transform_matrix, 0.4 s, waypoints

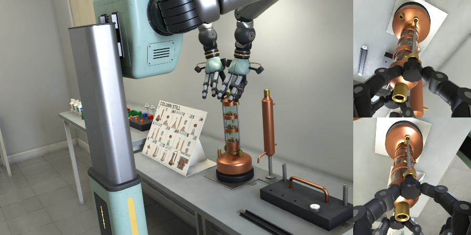R 420 -40 364, -11 18 -98, -94 -35 4, 24, tips 0 -24 144, 23 93 137, 0 18 145, -23 94 136. L 422 53 364, 4 -21 -98, 94 33 -4, 24, tips 0 22 144, 23 -94 136, 0 -20 146, -23 -94 136. Base. Camera -519 -1119 674, 50 83 -26, 83 -54 -11
right matrix: 0.335 -0.936 -0.106 0.420 -0.920 -0.349 0.177 -0.040 -0.203 0.038 -0.978 0.364; gripper: 0.024; thumb: 0.000 -0.024 0.144; index: 0.023 0.093 0.137; middle: 0.000 0.018 0.145; ring: -0.023 0.094 0.136
left matrix: -0.333 0.942 0.037 0.422 0.919 0.333 -0.210 0.053 -0.210 -0.036 -0.977 0.364; gripper: 0.024; thumb: 0.000 0.022 0.144; index: 0.023 -0.094 0.136; middle: 0.000 -0.020 0.146; ring: -0.023 -0.094 0.136
base: 0.000 0.000 0.000

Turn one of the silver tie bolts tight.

right matrix: -0.516 -0.853 0.082 0.419 -0.832 0.521 0.191 -0.041 -0.205 0.030 -0.978 0.364; gripper: 0.009; thumb: 0.000 -0.008 0.139; index: 0.023 0.081 0.144; middle: 0.000 -0.005 0.136; ring: -0.023 0.086 0.141
left matrix: 0.520 0.843 -0.139 0.424 0.829 -0.537 -0.158 0.054 -0.208 -0.033 -0.978 0.365; gripper: 0.009; thumb: 0.000 0.006 0.138; index: 0.023 -0.088 0.140; middle: 0.000 0.004 0.136; ring: -0.023 -0.083 0.143
